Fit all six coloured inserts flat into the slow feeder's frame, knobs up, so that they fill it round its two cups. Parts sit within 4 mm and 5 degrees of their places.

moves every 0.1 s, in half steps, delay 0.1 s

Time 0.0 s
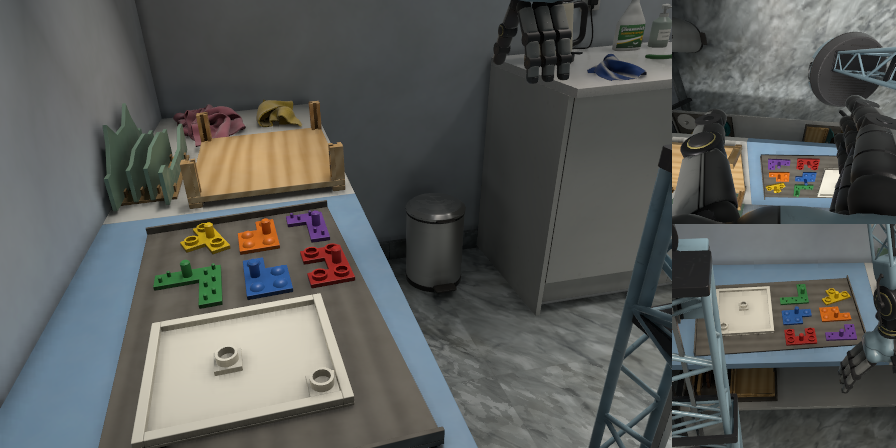C528 R587550505500600500520500402152t500408676i530590678m500590678r470590678e550379465

hold
Ri500503499r500503499
Ri500513494r500513494
Ri500520490r500520490
Ri500528482r500528482
Ri500522485r500522485
Ri500515489r500515489
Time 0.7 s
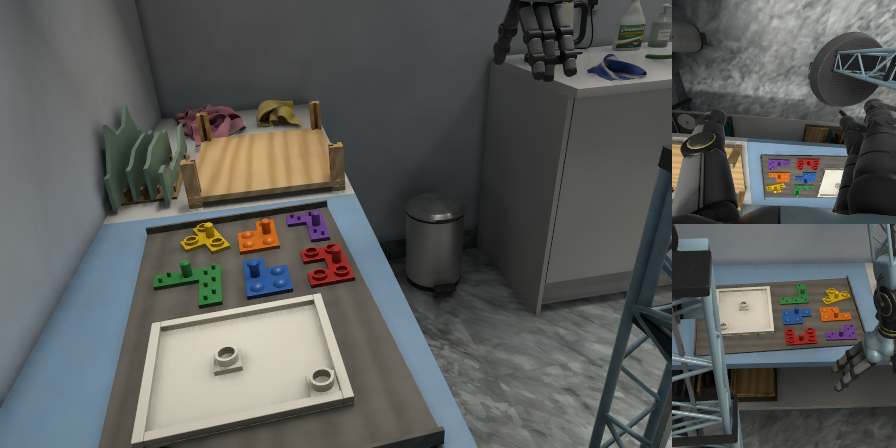C528 R587550505500600500520500402152t500407676i530614666m500590678r470614666e550379465

Ri500507494r500507494
hold
Ri500501499r500501499
R486506497t500504500m500497500
R466514493500498500500t500507500m500493500
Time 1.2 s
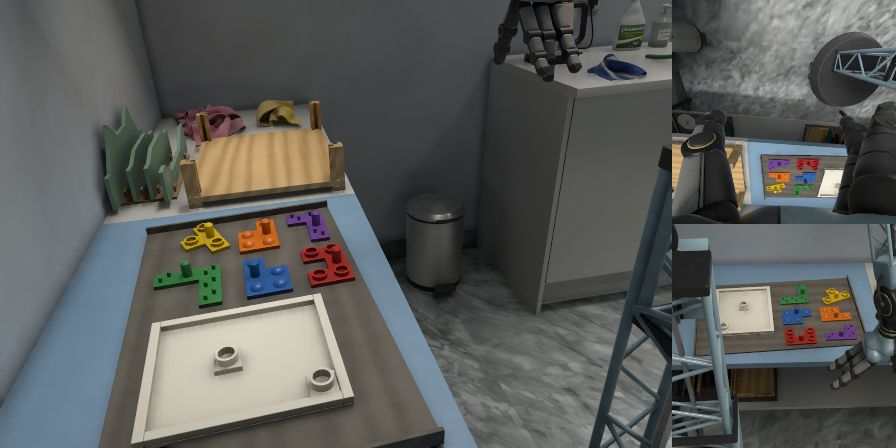C528 R587550505500600500520500402152t500407676i530621660m500590678r470621660e550379465

R438524488500490500500t500510500m500490500
R415532484500482500500t500511500m500490500
R407536483500474500500t500510499m500490499
R400538481500466500500t500508499m500489499
R400538481500462500500t500506499m500489499
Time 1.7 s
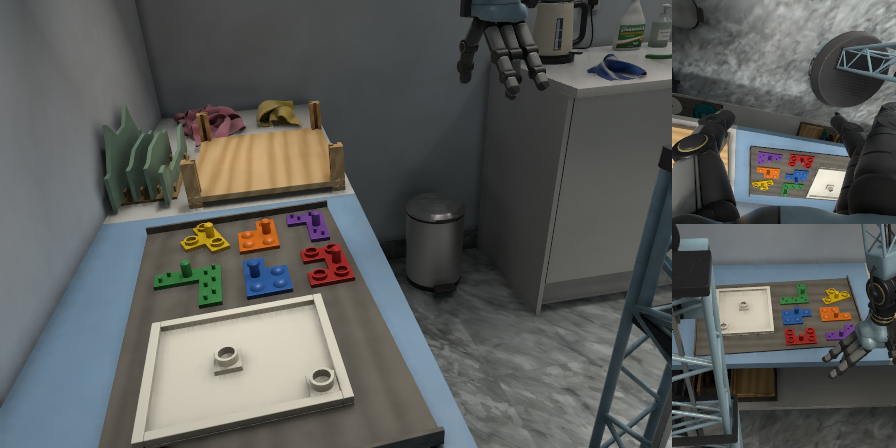C528 R567558502500600500535500406129t500422676i530623659m500575678r470623659e541383463

R400538481500462500500t500506500m500490500
R401538480501462502500t500507500m500490500
R400538481501462502500t500508500m500489500
R402538482500462500500t500508500m500488500
R400540481500462500500t500509500m500488500
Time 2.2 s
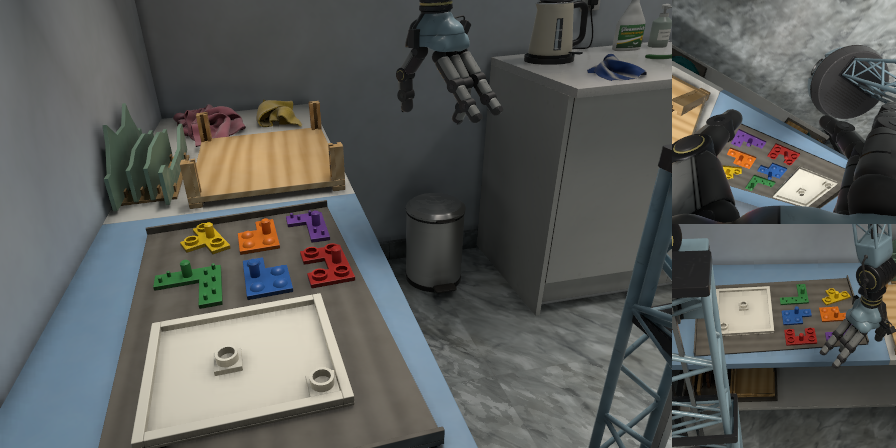C528 R540569496500600500566500425104t500431676i530623659m500559678r470623659e528390459

R400540481501462502500t500509500m500488500
R402538482501462502500t500509500m500488500
R403538484501462502500t500509500m500488500
R400538481501462502500t500509500m500488500
R400538481500462500500t500509500m500488500
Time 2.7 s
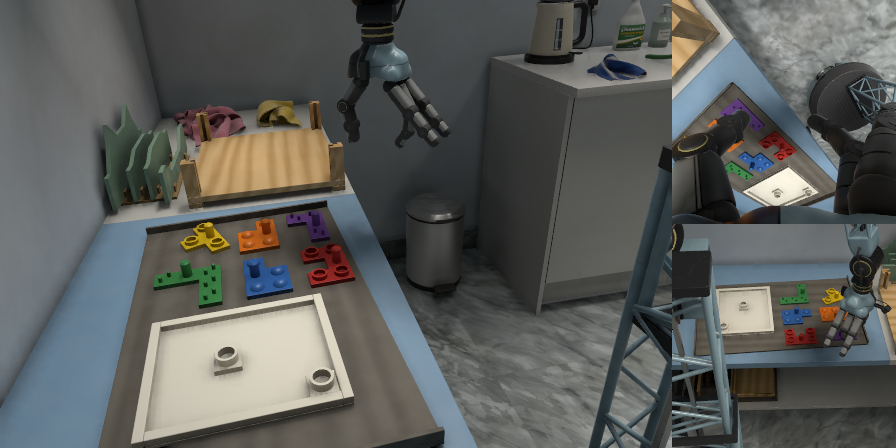C528 R513580491500600500589500454075t500443676i530623659m500541678r470623659e511401453

R400538481500462500500t500509500m500489500
R403544480501464502500t500510500m500496500
R409552484503466501500t500511500m500496500e460554476
R423564487501474502500t500512500
R443574491501484502500t500512500
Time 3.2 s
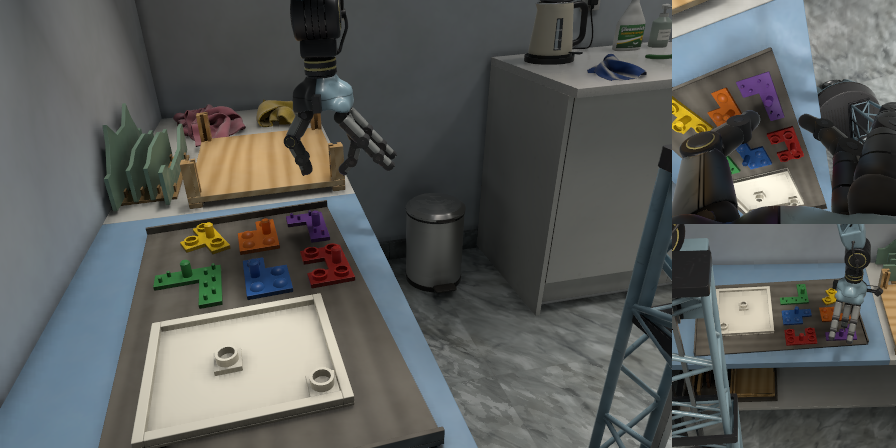C528 R487593486501600500599499487050t500456676i530623659m500530678r470623659e496415442

R468570495t500512500
R489554498t500507498i500500499m500487497r500500499
R497530499t500501500i500502498m500500501r500502498
R502510499t500502500
Rt500502501
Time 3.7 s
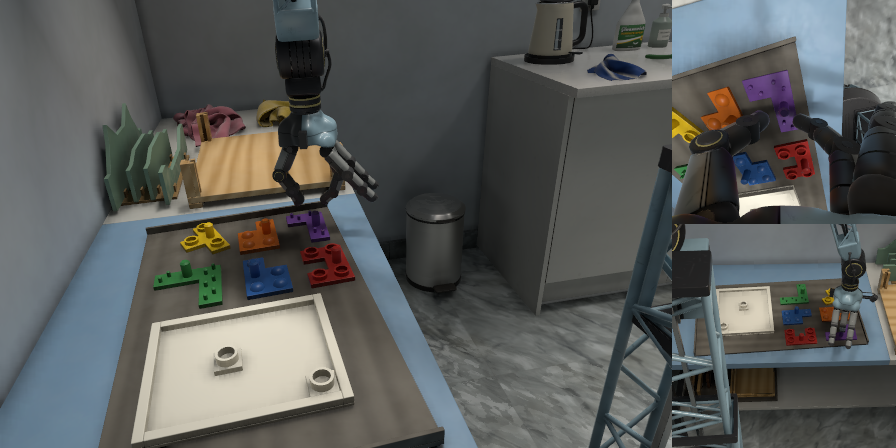C528 R481607485500600500600500491033t500467675i530620661m500524677r470620661e491430441

Rt500503500i500505496m500503500r500505496
R500500500
Ri500503497r500503497
R500500500i500501499r500501499
hold
hold
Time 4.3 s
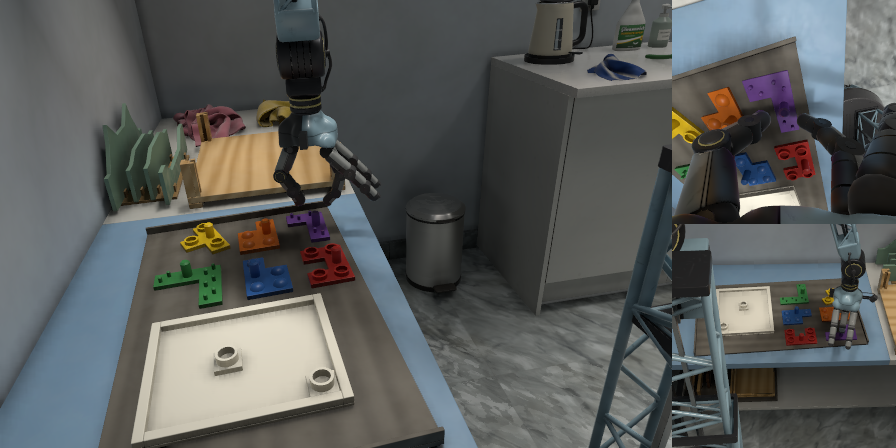C528 R481607485500600500600500491035t500469676i530625657m500528678r470625657e492430442

R500508500t500504500m500496500
R501520497t500505500m500495500
R501528496
R499530498t500505500m500495500
R500526500t500505500m500495500
R502520499t500505500m500495500
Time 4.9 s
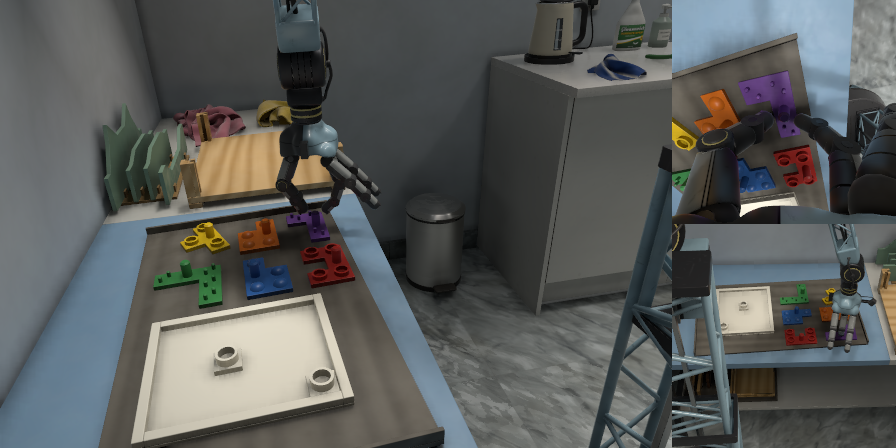C528 R481612484500600500600500491026t500474676i530625657m500523678r470625657e492435443

R498510501t500505500m500495500
Rt500505500m500495500
Rt500505500m500495500
Rt500501500m500498500
Rt500511495i500496503m500481491r500496503
Rt500522489i500493506m500465481r500493506
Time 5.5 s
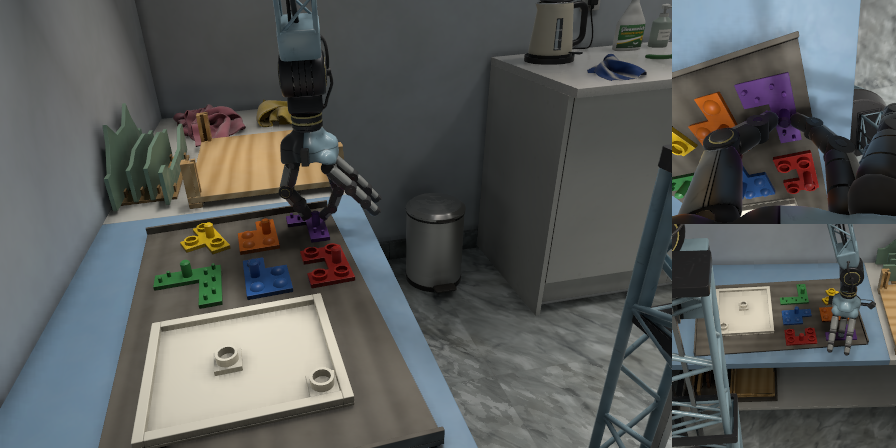C528 R481615484500600500600500491014t500480676i530625657m500518679r470625657e492438443

Rt500529485i500493506m500456473r500493506
Ri500492506m500458474r500492506
Rt500528486i500492506m500457474r500492506
R502486499i500492506r500492506
R502464499i500492505r500492505
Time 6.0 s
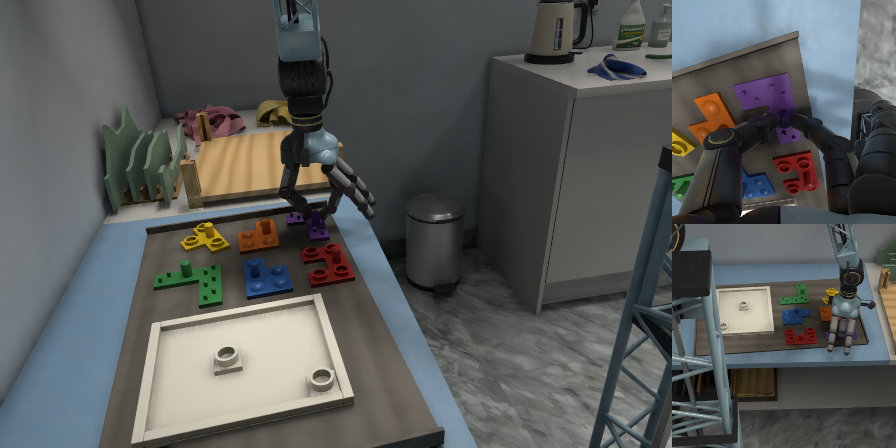C528 R481615484500600500600500491010t500482675i530614666m500516677r470614666e492438443

R495438491500498500500i500492505r500492505
R487422477500494500500i500492505r500492505
R474436452500482500500i500492505r500492505
R460466425499464498500i500492504r500492504
R452490409499450498500
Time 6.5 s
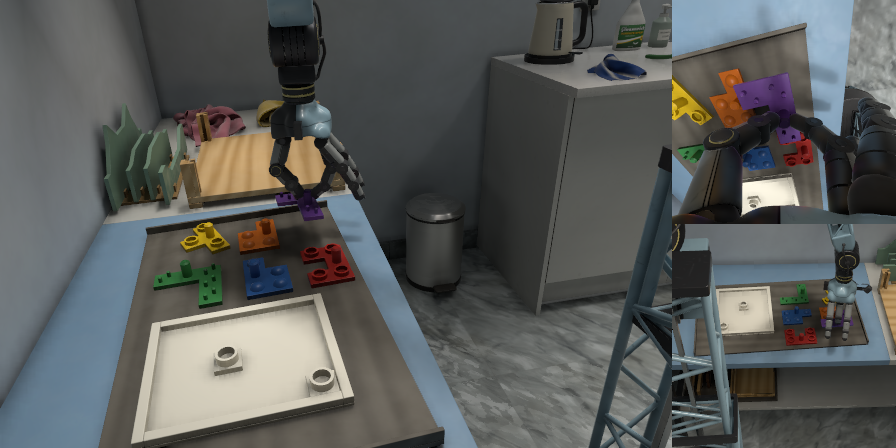C528 R477599477499600500600501501010t500482675i530602673m500516677r470602673e491423439

R451498405500442500500
R453498406500440500500i500496501r500497501
R451498407500440500500
R451500405500438500500
R451500405500438500500
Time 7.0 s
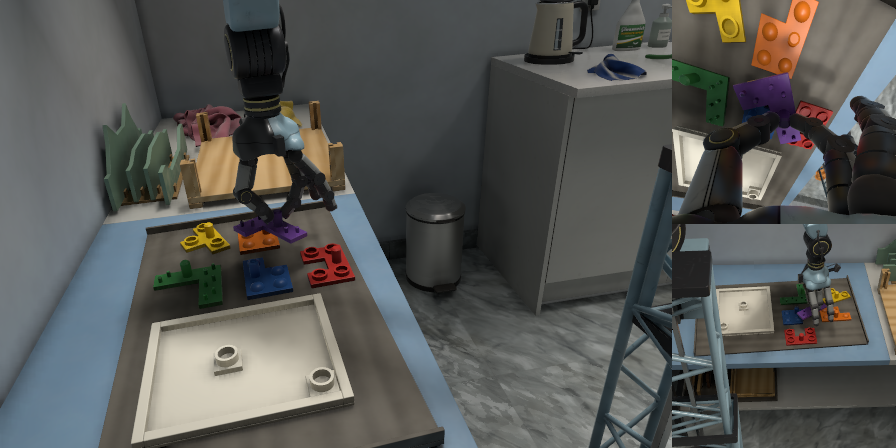C528 R464599451500600501585500553010t500482675i530594676m500516677r470596676e484419426

R452498409500440500500
R453498406500440500500
R453500404500440500500
R451500407500440500500
R451500407502442499500
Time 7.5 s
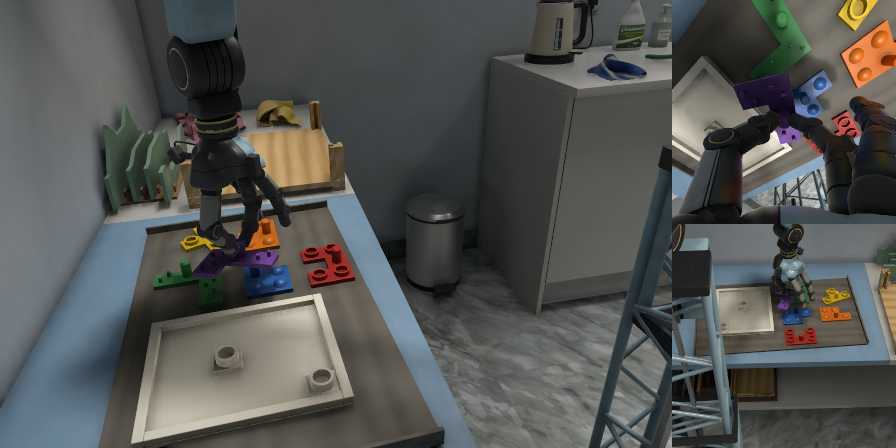C528 R451599425500600501541499591010t500482675i530594676m500516677r470595676e476418408

R451500407502446499500
R455510412500460500500
R462526424500480500500
R475538449500492500500
R487538477
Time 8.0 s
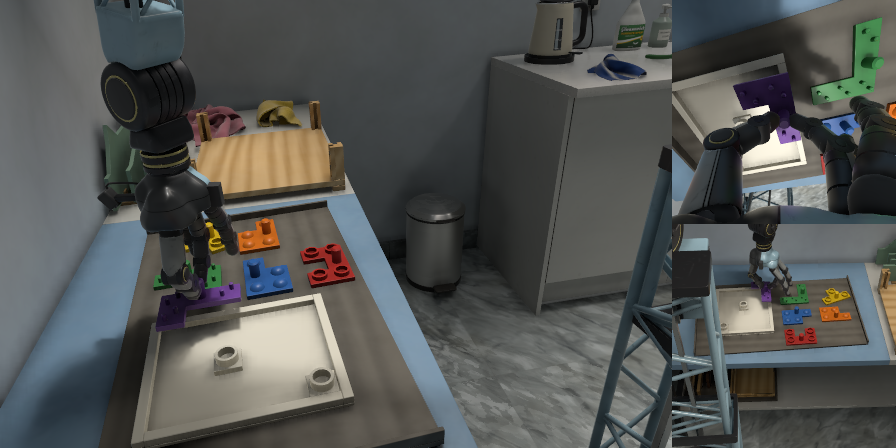C528 R440603403500600502506498600010t500482675i530594676m500516677r470595676e470421388

R497526497
R501510504
hold
hold
hold
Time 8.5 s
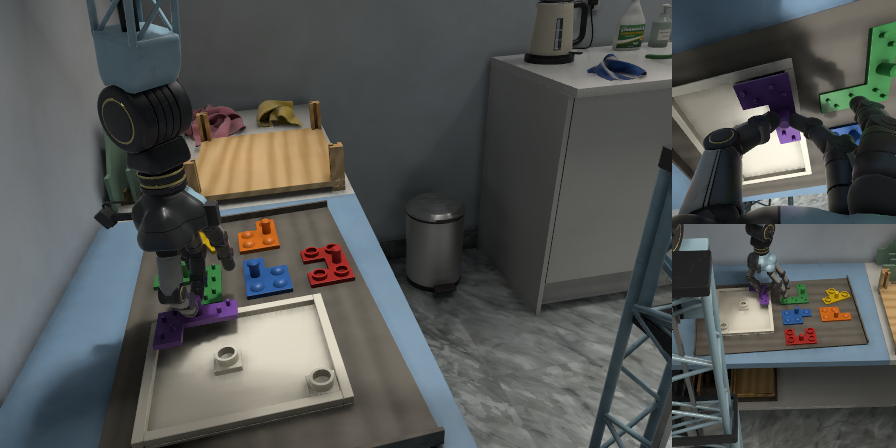C528 R439607401500600502506498600010t500482675i530594676m500516677r470595676e468427386

R500500500
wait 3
R502498495
R503500490503500501500
R503506490
R502514495
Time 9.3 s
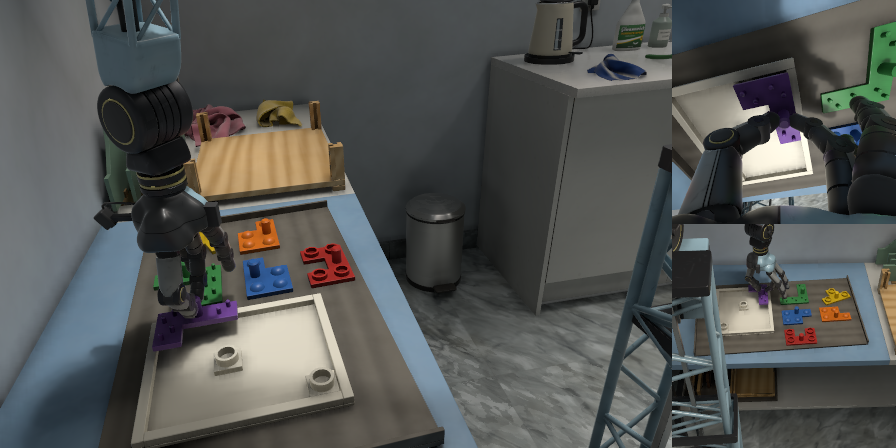C528 R439607401499600503506498600010t500482675i530594676m500516677r470595676e468427384

R501516502
R499516503
R498514501
R500514500
R499514503
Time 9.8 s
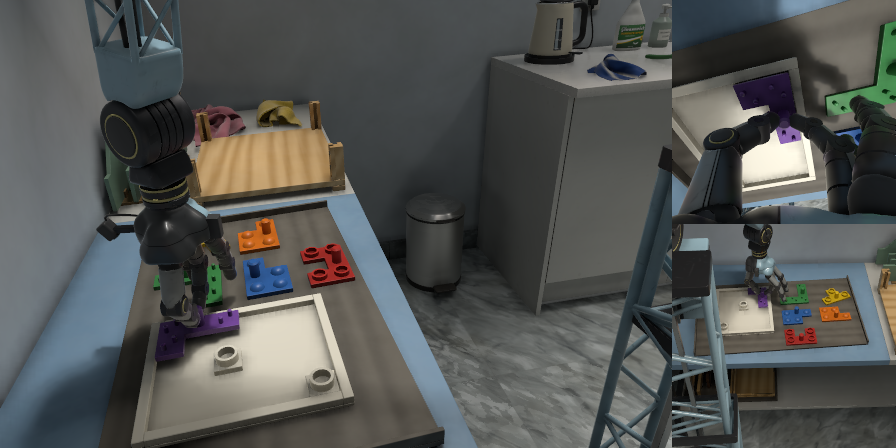C528 R439612400499600503506497600010t500482675i530594676m500516677r470595676e468431384

R497512503
hold
R498500501
hold
hold
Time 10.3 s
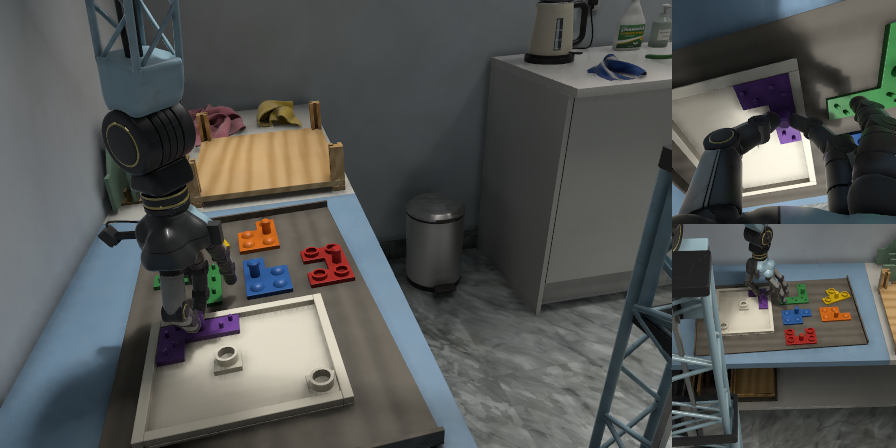C528 R439614400499600503506497600010t500482675i530594676m500516677r470595676e467433384

hold
Rt500514494m500476489
Rt500499500m500499500
Rm500501500
R498500501
Rt500500499
R500500500t500499500i500502499m500501500r500502499
Rt500495500i500504498m500505500r500504498
R500496500t500490501i500514493m500510500r500515492
R500476500t500489501i500522488r500517490
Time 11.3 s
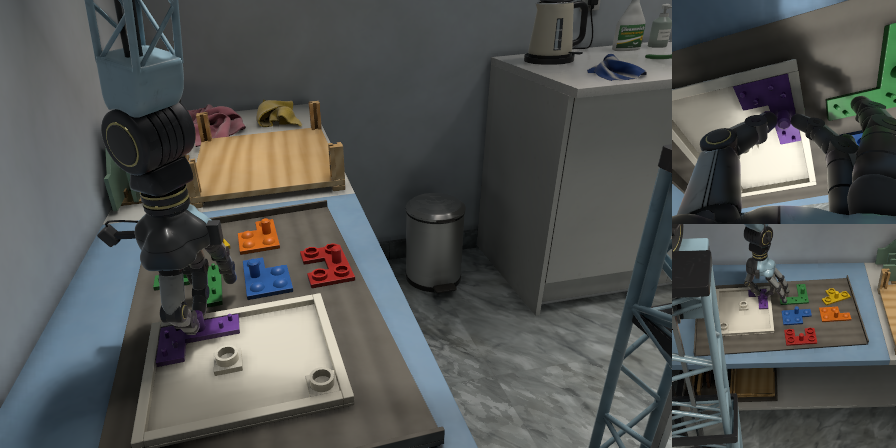C528 R439614400499600503506497600019t500478675i530596675m500521678r470598675e467433384

R499452504t500493500i500520488r500516490
R497436527t500497500i500515490m500502500r500514490
R492436554i500509492r500511492
R490460583i500507494r500509493e517472558
R486486603
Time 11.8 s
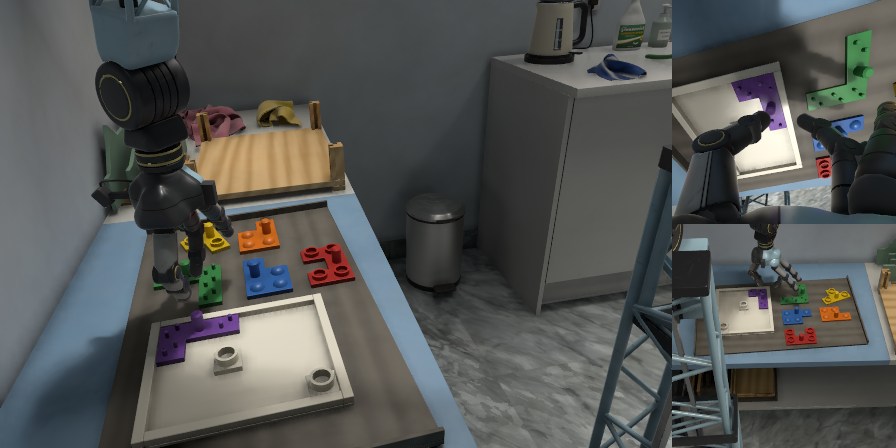C528 R437600408499600503506497600035t500469676i530621660m500528678r470621660e470422387

R485498610497500499500
R483498611
R483500611r500501499
R483500611498502501500
R482500609
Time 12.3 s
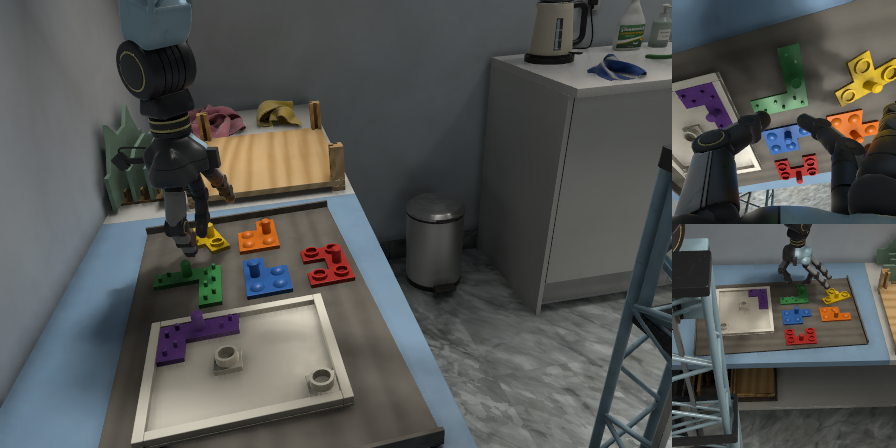C528 R433600438500600502506498600035t500469676i530625657m500528678r470624657e474425407

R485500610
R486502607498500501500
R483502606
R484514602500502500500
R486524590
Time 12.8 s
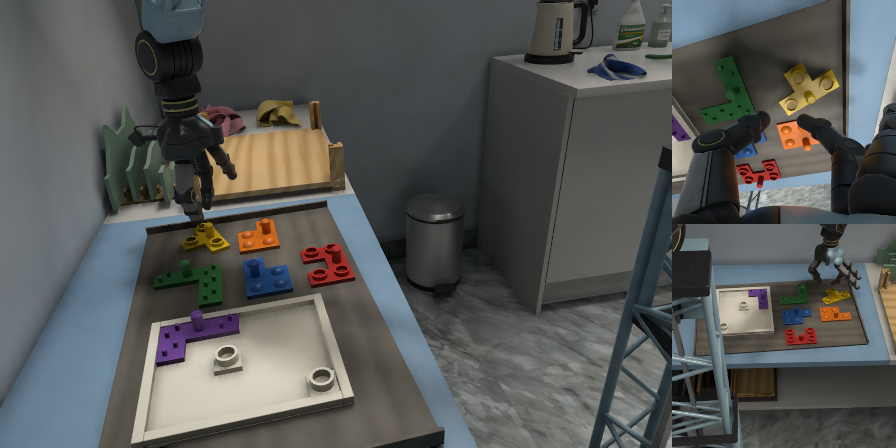C528 R428600467500600500506500600035t500469676i530625657m500528678r470625657e480435424

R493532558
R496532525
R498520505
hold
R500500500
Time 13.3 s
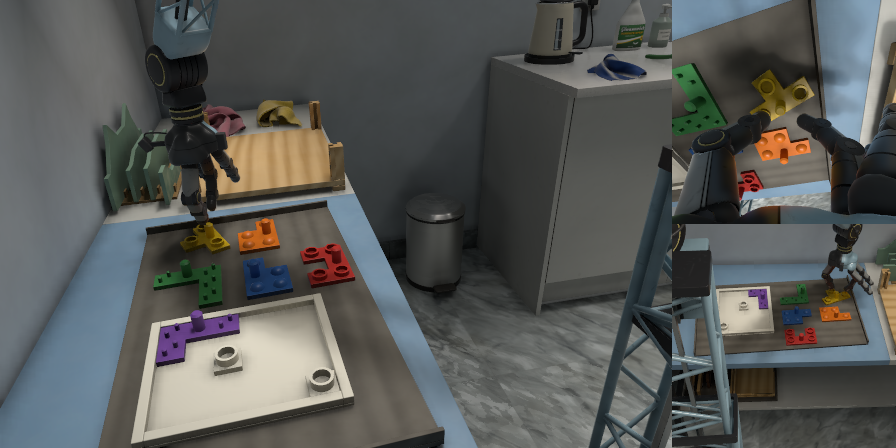C528 R426607478500600500507500600035t500469676i530625657m500528678r470625657e483449430

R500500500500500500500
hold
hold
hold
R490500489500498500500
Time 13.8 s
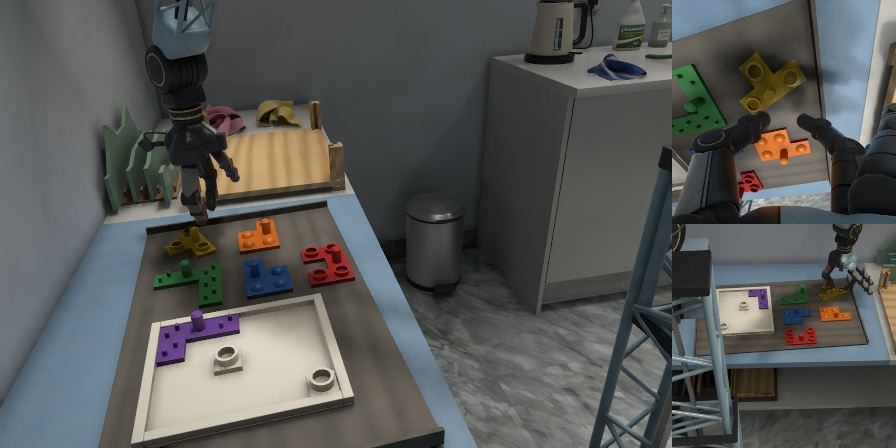C528 R426607478500600500507500600035t500469676i530625657m500528678r470625657e483449430

R480500480500496500500
R486500484
R496500495
hold
hold
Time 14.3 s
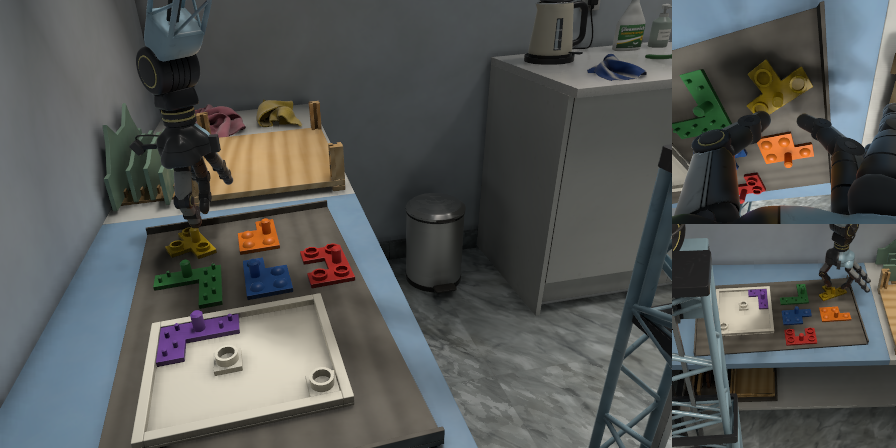C528 R423607475500600500505500600035t500469676i530625657m500528678r470625657e482449428

hold
R492498495500498500500
R484498491
R481500490500496500500
R486500490
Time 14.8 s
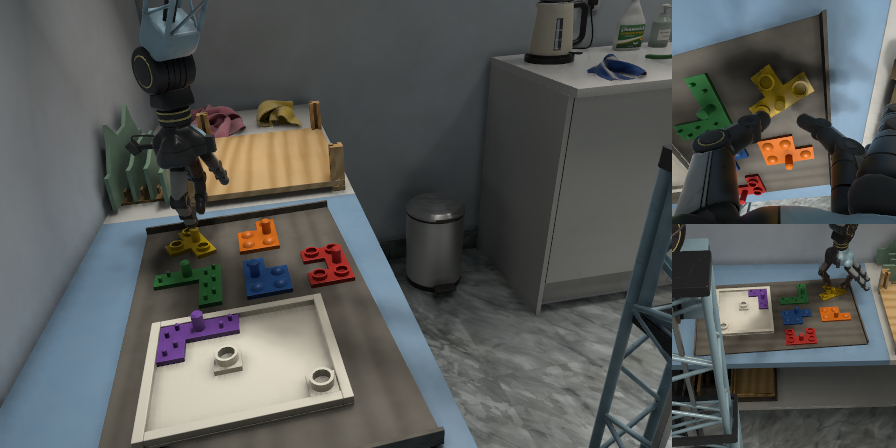C528 R421607474500600500504500600035t500469676i530625657m500528678r470625657e481450427

R492500495
hold
hold
hold
hold
R499510498t500503500m500497500
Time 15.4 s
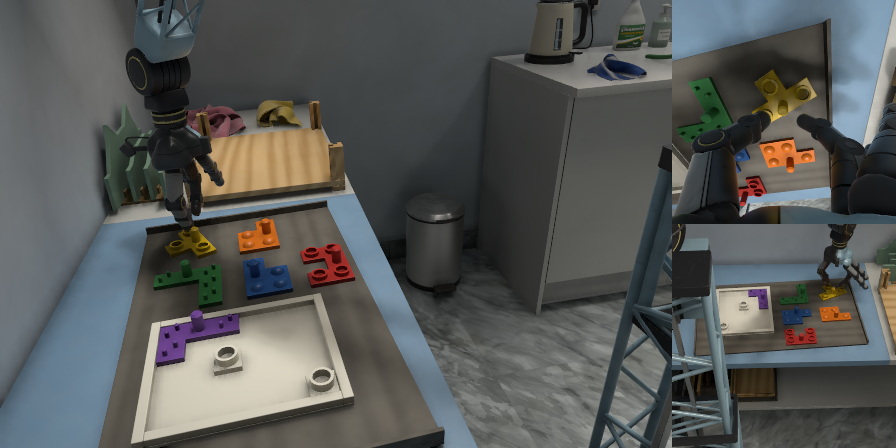C528 R419607473500600500503500600035t500469676i530625657m500528678r470625657e481451426

R499524496t500505500m500495500
R499532498
R498530501t500504500m500495500
R500524500t500504500m500495500
R500516500t500504500
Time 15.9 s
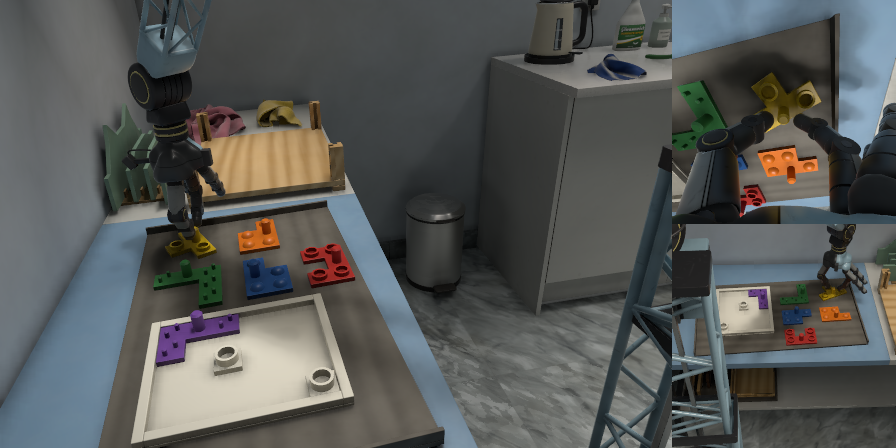C528 R419614473500600500503500600024t500474676i530625657m500522678r470625657e481458426

Rt500504500m500495500
Rt500504500m500495500
Rt500504500
Rt500501500m500495500
Rt500510496i500497503m500484493r500497503
Rt500521491i500493506m500468483r500493506
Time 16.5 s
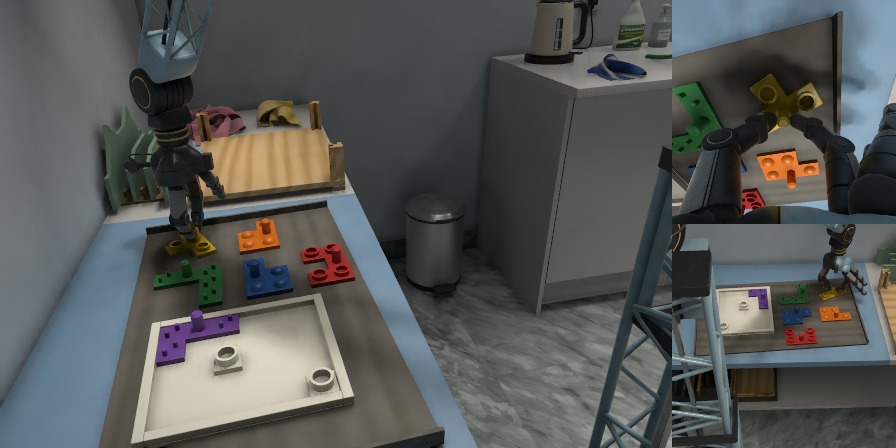C528 R419615473500600500503500600015t500479676i530625657m500517678r470625657e481460426

Rt500530485i500493506m500458473
Ri500492506r500492506
R500496500i500492506m500458474r500492506
R502476499i500492506r500492506
R501452496i500492505r500492505
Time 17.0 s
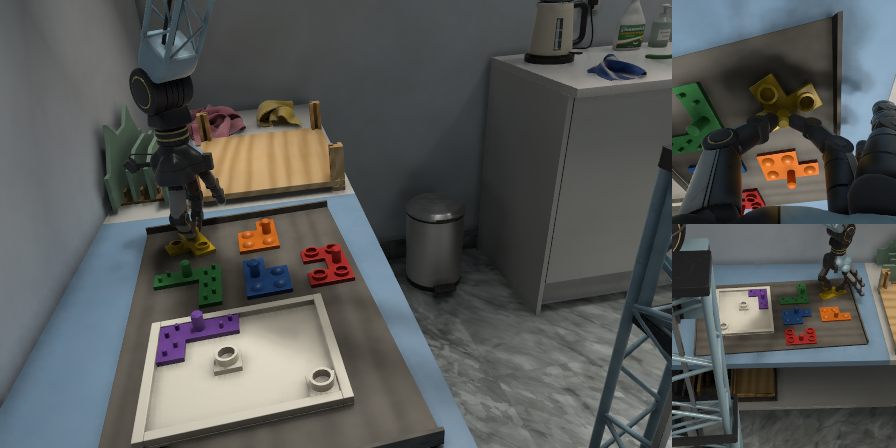C528 R419615473500600500503500600010t500481675i530615665m500515677r470615664e481460426

R504430482i500492505r500492505
R510424462500502500500i500492505r500492505
R516446433500506500500i500492505r500492505e485412469
R523478406499510498500i500493504r500492504e482434456
R526496395499512498500e478452446
